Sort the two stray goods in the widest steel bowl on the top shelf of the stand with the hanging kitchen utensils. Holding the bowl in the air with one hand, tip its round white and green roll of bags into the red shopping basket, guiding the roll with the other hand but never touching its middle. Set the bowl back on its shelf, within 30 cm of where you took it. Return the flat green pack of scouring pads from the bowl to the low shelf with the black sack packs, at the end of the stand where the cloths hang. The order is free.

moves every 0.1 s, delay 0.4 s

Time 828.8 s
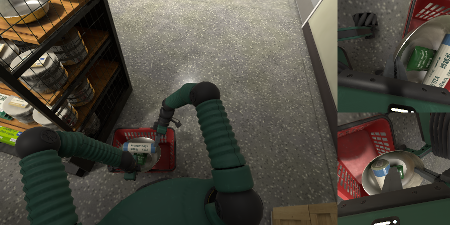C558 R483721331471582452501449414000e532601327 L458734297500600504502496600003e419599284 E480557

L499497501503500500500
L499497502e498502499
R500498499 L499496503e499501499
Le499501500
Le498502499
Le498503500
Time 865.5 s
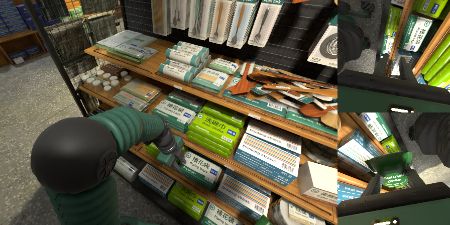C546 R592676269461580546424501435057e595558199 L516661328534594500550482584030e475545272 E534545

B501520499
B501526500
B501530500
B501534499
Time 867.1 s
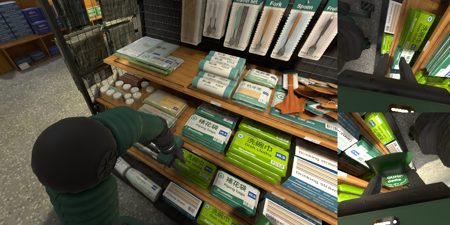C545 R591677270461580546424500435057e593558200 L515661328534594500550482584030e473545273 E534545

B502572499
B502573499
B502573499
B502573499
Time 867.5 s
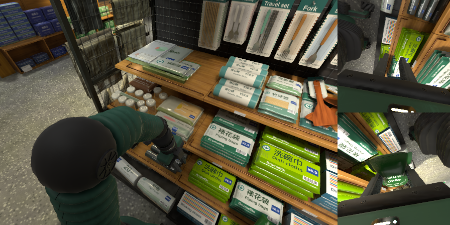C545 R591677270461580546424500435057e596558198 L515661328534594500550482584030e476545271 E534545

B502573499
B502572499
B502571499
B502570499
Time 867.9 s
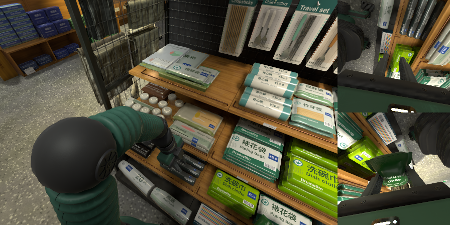C545 R591677270461580546424500435057e594558200 L516661328534594500550482584030e473545273 E534545

B502568499
B501565499
B501563499
B502561499
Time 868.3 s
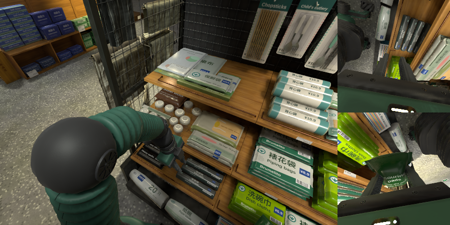C545 R591677270461580546424500435057e594558200 L516661328534594500551482584030e473545273 E534545

B502558499
B501554499
B501550499
B501547500
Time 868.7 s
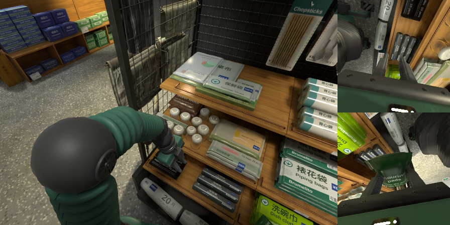C545 R591677270461580546424501435057e594558200 L516661328534594500550482584030e474545273 E534545

B501543500
B501539499
B501534499
B501530500
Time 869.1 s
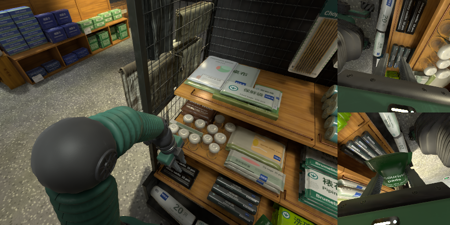C545 R591676269461580546424501435057e596558198 L516661328534594500550482584030e476545271 E534545

B501525500
B501520500
B500515500
B500510500
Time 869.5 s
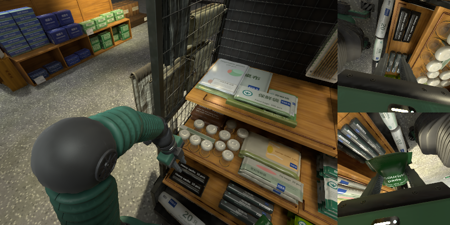C545 R591676269461580546424501435057e594558199 L516661328534594500550482584030e474545273 E534545

hold
hold
hold
hold
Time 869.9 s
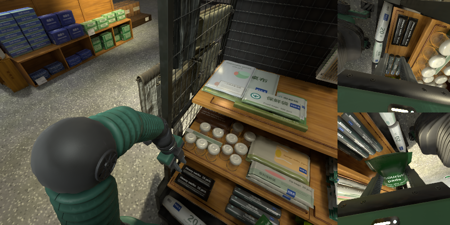C546 R591677269461580546424500435057e595558199 L516661328534594500550482584030e474545272 E534545

hold
hold
hold
hold
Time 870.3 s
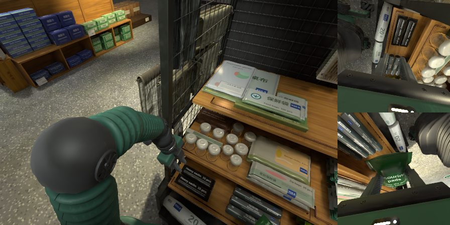C545 R591677269461580546424500435057e594558200 L516661328534594500551482584030e473545273 E534545

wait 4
R498501502500502500500
R496504506500505500500
R492510513501509500500
R490515520502514500500
R488519524502517500500
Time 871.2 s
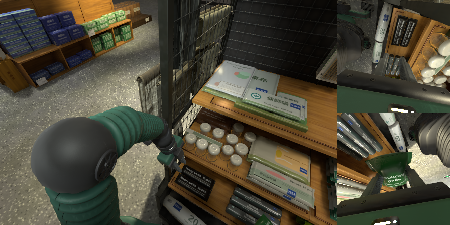C545 R591677270461580546424500435057e594558200 L516661328534594500550482584030e473545273 E534545

R487521524502519500500
R486521524502519500500
R487520524502519500500
R487520525502519499500
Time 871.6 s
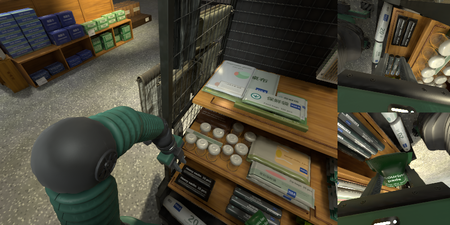C545 R588682276469579553415501448057e601565198 L516661328534594500550482584030e473545273 E534545

R488520526502520499500
R487520526502520500500
R487520526502520500500
R487521526502520500500e503572539
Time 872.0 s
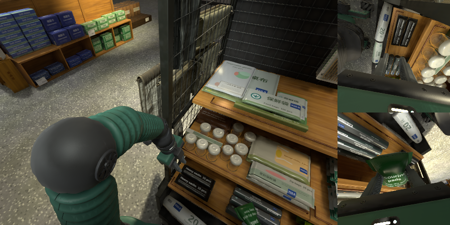C545 R582692287484578561404501473057e620594190 L516661328534594500550482584030e473545273 E534545

R487521525502520499500e495567544
R487521524502520499500e488559547
R487521525502520500500e481553548
R488523528502520500500e475549547
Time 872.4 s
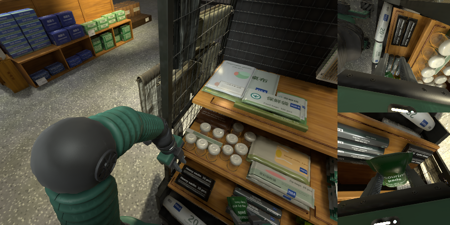C545 R577702298501576565400501500057e625627202 L516661328534594500550482584030e473545273 E534545

R491525530502519499500e471543544
R496527533502517499500e470535538
R502528536502514500500e473526531
R510527537502509500500
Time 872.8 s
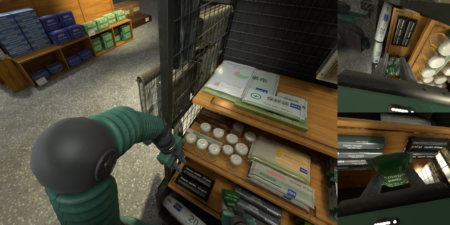C545 R572711308520575563404501529057e618649221 L516661328534594500550482584030e473545273 E534545

R515525536502505500500e488498524
R519522535
R520520534e493490521
R520520532e493489521
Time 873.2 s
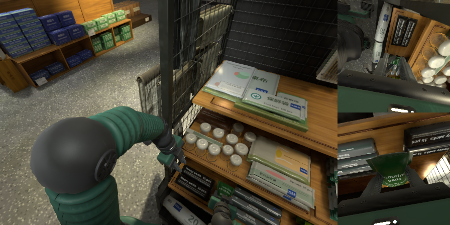C545 R571722321533574559412501548057e609660233 L516661328534594500550482584030e473545273 E534545

R518519529e491494518
R515517524
R512517519e489500513
R510516516e489497515
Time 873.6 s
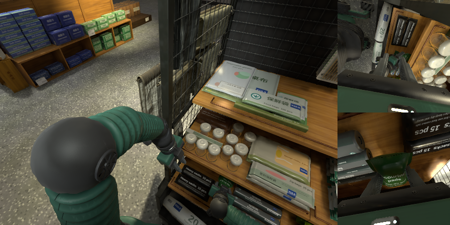C545 R579734337536573558415500553057e603657244 L516661328534594500550482584030e473545273 E534545

R509514515
R508514513
R508514512e487502511
R507511510e488499512
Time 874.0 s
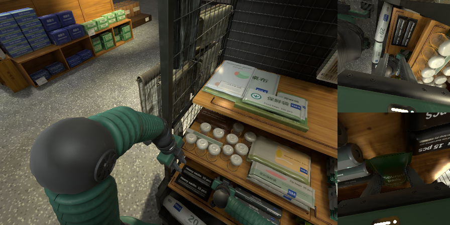C545 R585743347536573558415500552057e599656250 L516661328534594500550482584030e473545273 E534545

R505506507500500500531e491498510
R502502503
hold
hold
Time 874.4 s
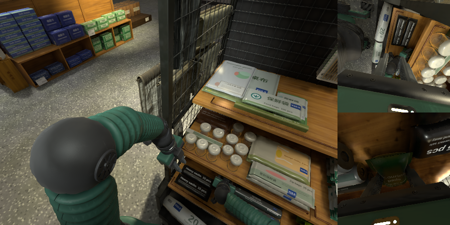C545 R589750352536573558415500552057e594657255 L516662328534594500550482584030e473545273 E534545

hold
hold
hold
hold
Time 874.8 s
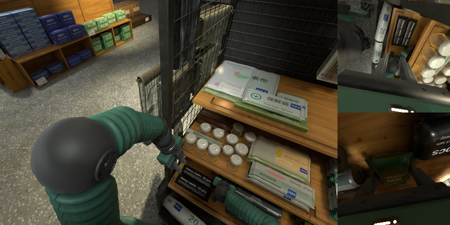C545 R590751354536573558415500552088e593657256 L516662328534594500550482584030e473545273 E534545

hold
R498496497
R496492494
R494485489
R491480485
R489476482
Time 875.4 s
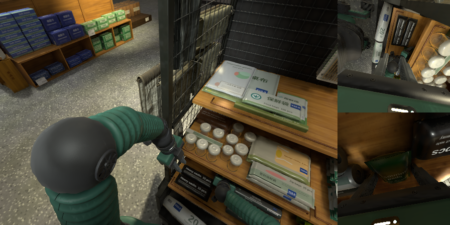C545 R590751354536573558415500552088e593656256 L516662328534594500550482584030e473545273 E534545

R488474479
R486473476e516489490
R483472473e515491489
R481471468e513490490
